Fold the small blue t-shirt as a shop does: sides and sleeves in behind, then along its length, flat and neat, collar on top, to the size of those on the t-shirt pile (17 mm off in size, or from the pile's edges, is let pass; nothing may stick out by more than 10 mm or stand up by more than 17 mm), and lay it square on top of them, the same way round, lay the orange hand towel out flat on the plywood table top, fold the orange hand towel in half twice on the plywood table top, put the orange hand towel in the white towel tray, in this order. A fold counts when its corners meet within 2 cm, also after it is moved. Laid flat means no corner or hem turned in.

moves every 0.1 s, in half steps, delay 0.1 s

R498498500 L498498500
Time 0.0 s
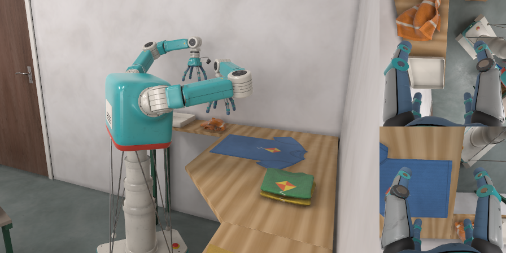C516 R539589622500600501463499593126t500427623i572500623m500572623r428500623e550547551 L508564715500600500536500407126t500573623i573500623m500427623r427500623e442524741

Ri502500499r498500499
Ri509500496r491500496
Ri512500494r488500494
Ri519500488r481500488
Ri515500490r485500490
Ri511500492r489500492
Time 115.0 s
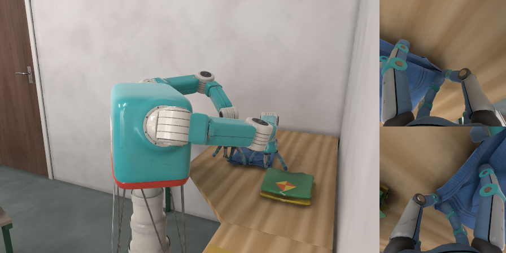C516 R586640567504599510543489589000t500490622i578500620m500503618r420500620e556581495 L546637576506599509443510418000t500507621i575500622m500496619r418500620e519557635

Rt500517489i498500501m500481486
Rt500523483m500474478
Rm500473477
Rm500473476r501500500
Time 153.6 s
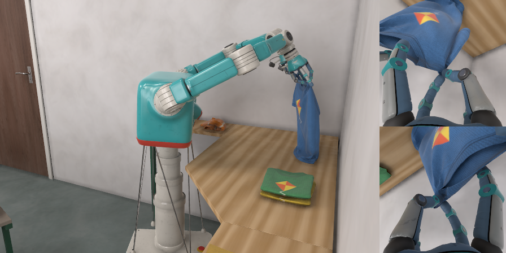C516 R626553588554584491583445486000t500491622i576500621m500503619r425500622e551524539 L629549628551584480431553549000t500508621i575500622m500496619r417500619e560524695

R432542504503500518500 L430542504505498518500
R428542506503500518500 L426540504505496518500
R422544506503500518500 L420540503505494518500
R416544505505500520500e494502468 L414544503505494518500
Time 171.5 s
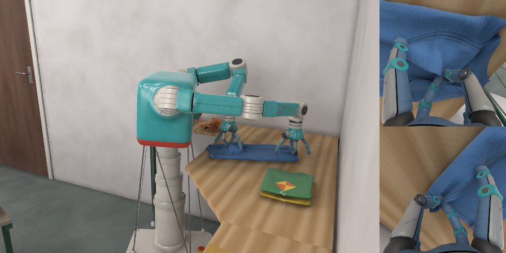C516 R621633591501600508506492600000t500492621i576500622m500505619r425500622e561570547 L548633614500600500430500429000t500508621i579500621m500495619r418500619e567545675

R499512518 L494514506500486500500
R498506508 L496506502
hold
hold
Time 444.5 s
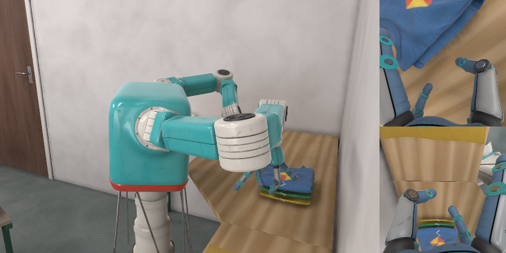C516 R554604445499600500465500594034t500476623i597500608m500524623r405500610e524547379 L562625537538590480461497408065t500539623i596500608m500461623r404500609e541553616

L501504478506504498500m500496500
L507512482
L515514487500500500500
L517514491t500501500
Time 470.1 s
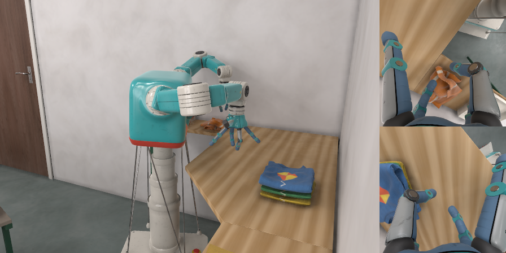C516 R545603532500600500480500598035t500476623i596500608m500524623r405500610e504547472 L549604686500600500443500418037t500525623i590500614m500475623r410500614e516538750

L470512574502498500500i506500495m500501500r494500495
L468516570502496500500t500497499i505500496m500506498r495500496
L466518566500494502500t500501500i506500495m500501500r494500495
L473514553500494500500t500497499i503500498m500505498r497500498e436506506
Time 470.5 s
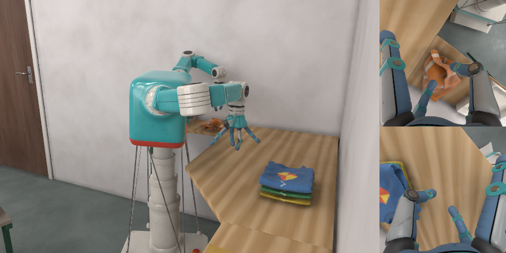C516 R544603531500600500480500598035t500476623i596500608m500524623r405500610e504547472 L543607702500600500444500417036t500525623i593500611m500476623r407500612e496538755

L480510533500496500500t500500501i502500498m500498501r498500498e456518507
L485508521500498500500t500500501e470526506
R502498500 L485510523500496500500m500497501e470526504
R500496502 L485508523500496500500e470518502
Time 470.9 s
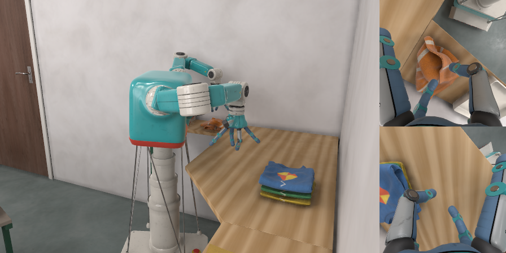C516 R544604531500600500480500598035t500476623i596500608m500524623r405500610e504547472 L538610710500600500447500416033t500524623i596500609m500477623r404500609e484541757

L478514531500494500500e456518501
L467522544500492500500e438524496
L465524548502492500500e434526496
L470520538502494500500
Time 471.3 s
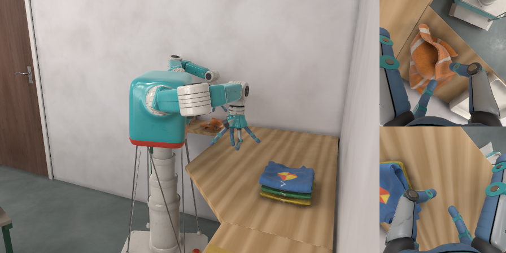C516 R545603532500600500480500598035t500476623i596500608m500524623r405500610e504547472 L534614717500600500450500413036t500525623i596500608m500476623r404500608e474545757

L483512523500496500500
L491504510
hold
hold
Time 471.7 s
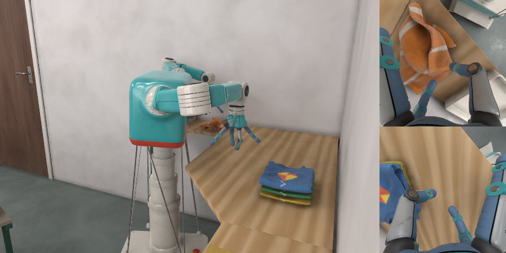C516 R545603532500600500480500598035t500476623i596500608m500524623r405500610e504547472 L529617723500600500453500412036t500525623i596500608m500476623r404500608e466548756

hold
L504506508500496500500t500499500m500501500e502512498
R500498500 L509516519500494500500e502512500
L512526529500492500500t500495498i498500502m500506498r502500501
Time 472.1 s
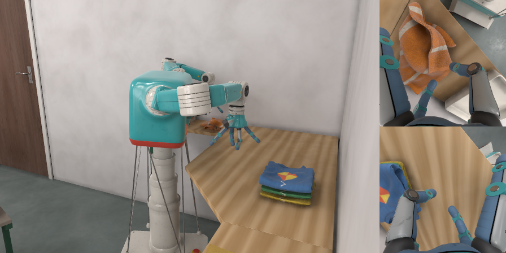C516 R544603532500600500480500598035t500476623i596500608m500524623r405500610e504547472 L530618724500600500454500411035t500524623i596500608m500476623r404500608e466549756

L514530535500492500500t500499500i500500501m500501500r500500501
L510534531500492500500t500497499i499500501m500505499r501500501
L509532523500492500500t500501501i500500499m500499501r499500499e522482501
L507530514500494500500e524482501
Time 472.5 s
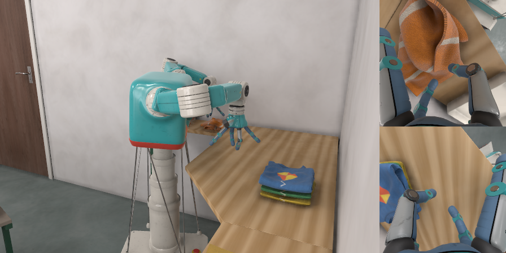C516 R545603532500600500480500598035t500476623i596500608m500524623r405500610e504548472 L533626730500600500460500408029t500521622i595500610m500480622r405500609e470547756

L503526510502494500500t500501500m500499500e522484501
L502524508i503500497m500499500e520488501
L502522506500496500500i503500497e516490503
L500518502e518492501
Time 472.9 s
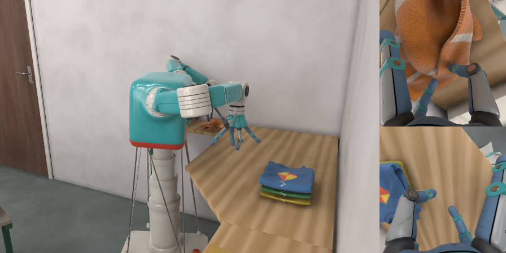C516 R545603532500600500480500598035t500476623i596500608m500524623r405500610e504548472 L534631733500600500463500407030t500522623i593500611m500479623r404500609e473545757

L500510502t500500501e512492501
L500504500e506496500
Lt500498499m500504499e502498500
Lt500490496i501500499m500514495r501500501
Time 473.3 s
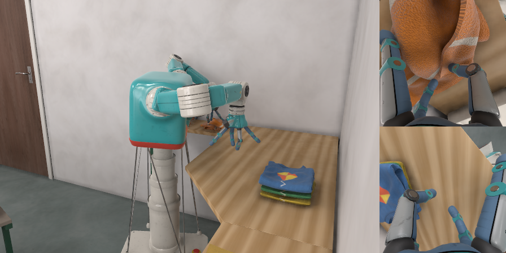C516 R545603532500600500480500598035t500476623i596500608m500524623r405500610e504548472 L534634733500600500465500407031t500522623i593500612m500478623r404500608e476544757

L498496498t500484492i499500501m500523488r503500503
L498498496t500478487i497500502m500530479r505500504
L498498496t500482489i496500503m500525482r505500504
Lt500487493i496500503m500517488r505500504
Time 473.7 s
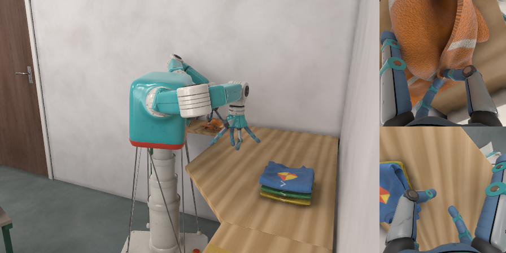C516 R545603532500600500480500598035t500476623i596500608m500524623r405500610e504548472 L534634732500600500465500407000t500509617i591500613m500496615r406500611e476544757

L496498498i494500504m500518488r505500504
L496498496t500485490m500520485r506500504
Lt500483489i497500502m500522485r506500504
L498496496t500483491i497500502m500520487r506500504
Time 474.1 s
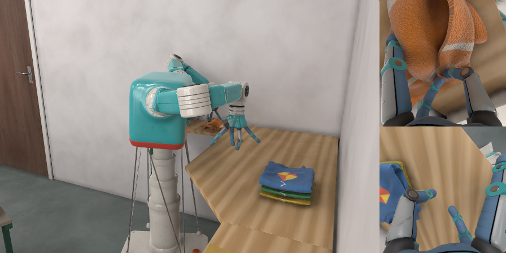C516 R545603532500600500480500598035t500476623i596500608m500524623r405500610e504548472 L534634732500600500465500406000t500509619i585500617m500497616r412500615e476544757

Lt500482489i497500502m500521485r506500503
L498498496t500482488i498500501m500522483r506500503
Lt500483489m500521485r506500503
Lt500479485m500525479r505500502
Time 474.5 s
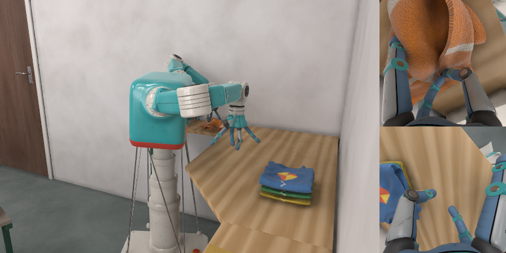C516 R545603532500600500480500598035t500476623i596500608m500524623r405500610e504548472 L533634731500600500465500406000t500508621i582500619m500497618r420500619e476544757

Lt500478484i498500501m500526477r504500502
Lt500478483m500527476
Li497500501
hold
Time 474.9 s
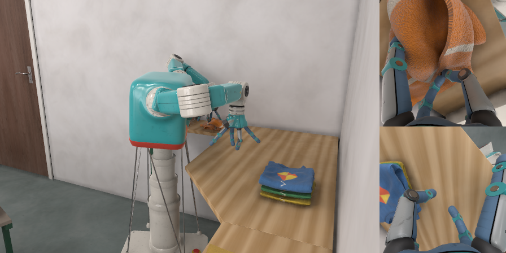C516 R545603532500600500480500598035t500476623i596500608m500524623r405500610e504548472 L533634731500600500465500407000t500507621i581500620m500497619r424500622e476544757

Lt500478483i497500501m500527475
Li496500502
hold
hold
